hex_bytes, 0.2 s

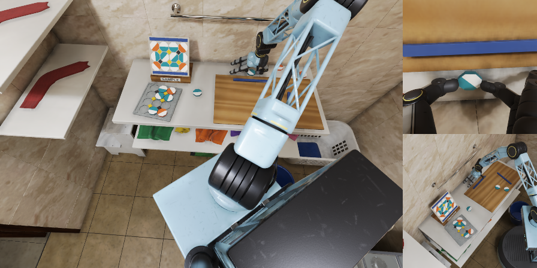R 314 844 912, -1 96 27, -99 -5 15, 42, tips 0 -34 158, 30 124 158, 0 31 160, -30 125 157. Camera 854, 0 88 48, 100 0 0

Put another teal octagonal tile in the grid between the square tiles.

7FB801807800800800BF58008107FC8007F08078007FE7F48007ED812
